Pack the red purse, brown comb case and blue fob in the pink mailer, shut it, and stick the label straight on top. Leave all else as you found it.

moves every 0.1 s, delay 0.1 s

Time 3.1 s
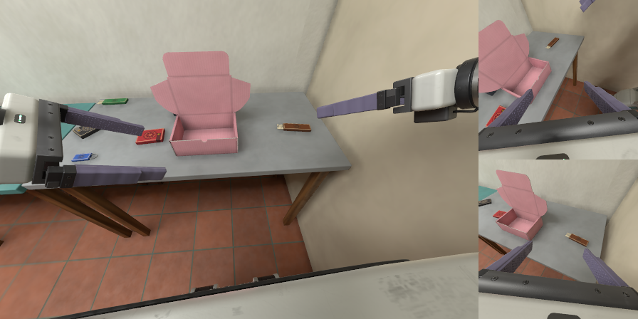C551 R560559335463564567591512539128e606477229 L454566308559567546558505419128e376575243

hold
B500500504
B501500513
B502500526
R499500501 L499500500 B503500539
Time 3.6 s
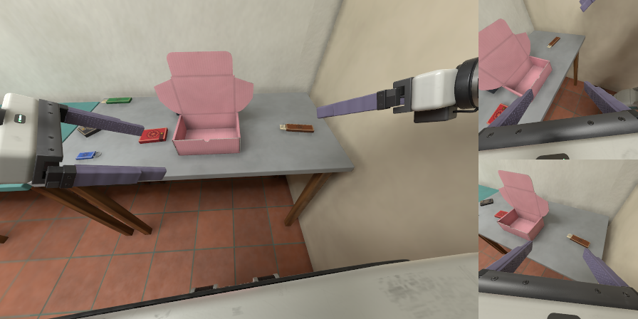C551 R560559335463564567591512539128e606477229 L454566308559567546558505419128e376575243

B504500550
R499500500 B505500560
R499500500 B506500567
B506501572
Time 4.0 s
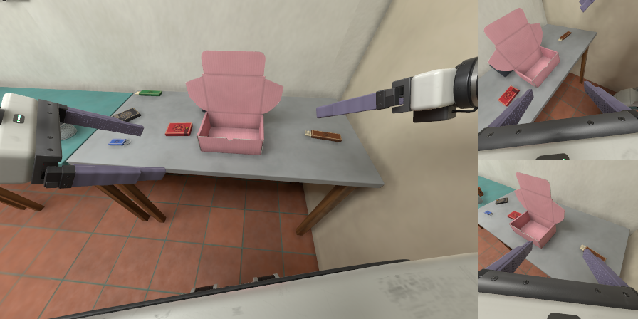C551 R560559336463564567591512539128e606477230 L454566308559567546558505419128e376575243

L499500500 B506501575
L499500499 B506501576
B506500573
R500500500 B505500568
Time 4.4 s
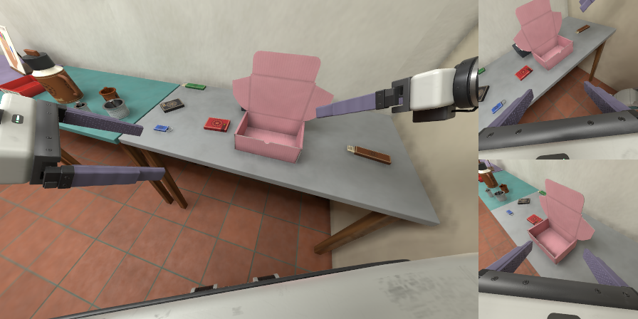C551 R560559336463565567591512539128e606477230 L454566308559567546558505419128e376575242

B504500562
B504500553
B504500542
R501500500 L501500501 B503500530
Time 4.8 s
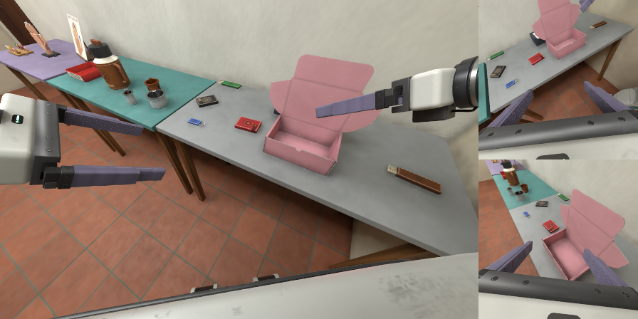C551 R559559336463565567591512539128e605477230 L454566308559567546558505419128e376575242

R501500499 B501500518
R501500499 L501500500
R501500499
hold
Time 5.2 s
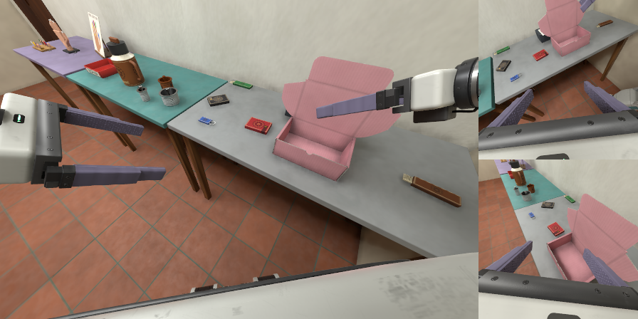C551 R560559335463564567591512539128e606477229 L454566308559567546558505419128e376575243

hold
hold
R495503501501497502460 L494503508499502501471
R489506501501493504460 L486508516499504502500
R484511502502489507460 L479519522497507504500
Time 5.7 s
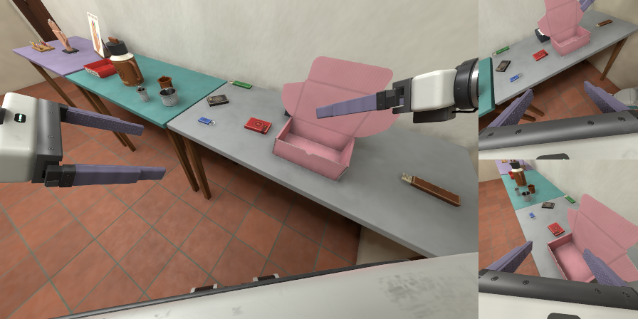C551 R558560336459563566590514542128e610481231 L452567310559568544556505418128e376575244

R480513502503486509460 L472528525495510507500
R478514503503484509467 L469533526495510507500
R477514502503484509500 L471533525495508506500
R476514501503484510500 L478527522497506505500
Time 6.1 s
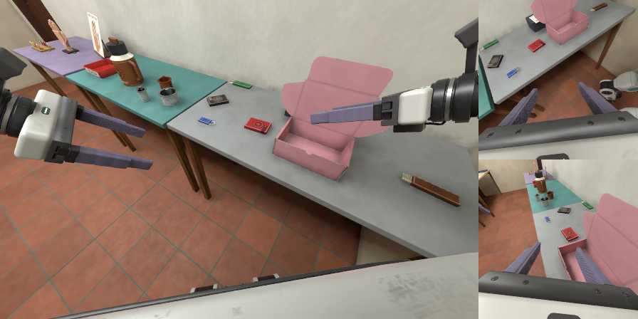C551 R549566336438554557576522561088e627501240 L440579321559575531544503410099e377575247

R477514501502484510500 L487518518499504504500
R478512500502483508500 L494508510
R480509499503483507500 L498502503
R486506498503487505500
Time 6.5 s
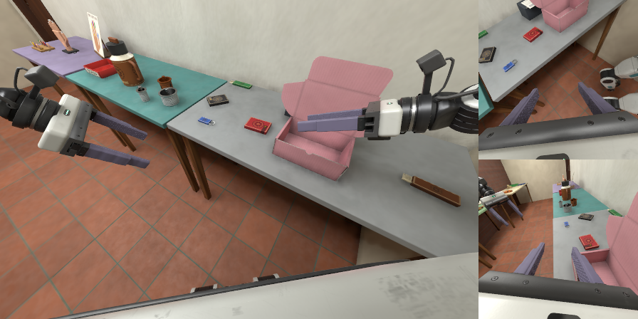C551 R539571336419543541555528579068e635526250 L435585327557578526538502408099e379575250

R492503498502491503500e501525511 L500500500
R494501498502492502500e498506511
R495500497502491501500e497494511
R501491494502490496500e497489507
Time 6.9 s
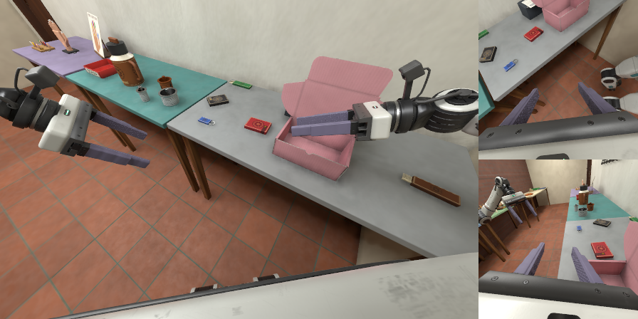C551 R536573336412538529541528587068e635531255 L435585327557578526539503408099e379575250

R508481490503490490500e499487498
R516474487503493486500e502494489
R522472488503497483500e502493486
R519472492503500481500e496472490
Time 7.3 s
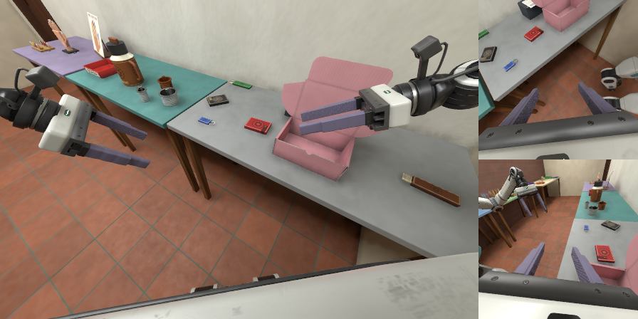C551 R540564331416550521533518592068e635527252 L435586327557578526539503408099e379575250

R510474495502500480500e488451496
R497479501501499481500e477438506
R485484507501498481500
R471489513500497482500
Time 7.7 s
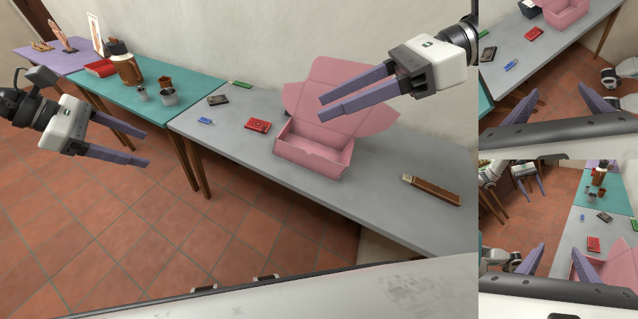C551 R543554331434572522536505593068e626502254 L435585327557578526539503408099e379575250

R461493516499497484500
R463497515500497487500e453464531
R472498512500498491500e468482524
R486498507500500495500e484494514
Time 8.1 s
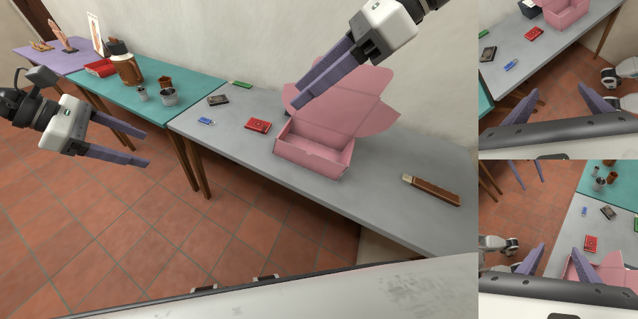C551 R528551336452586518532498595068e606485266 L435585327557578526539503408099e379575250

Re496499504
hold
hold
hold
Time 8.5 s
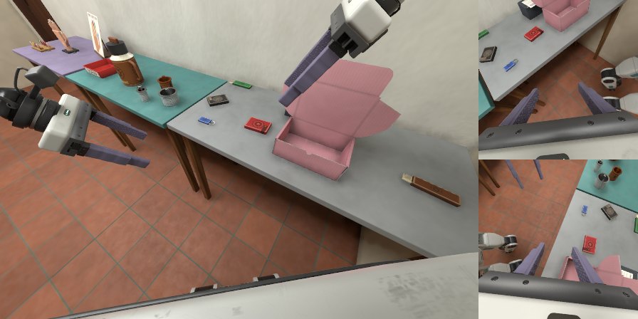C551 R526551338454587519532497595068e605485268 L435585327557578526539503408099e379575250

hold
hold
R502499500501500501500
R505498501
R509496503501502502500e505500493
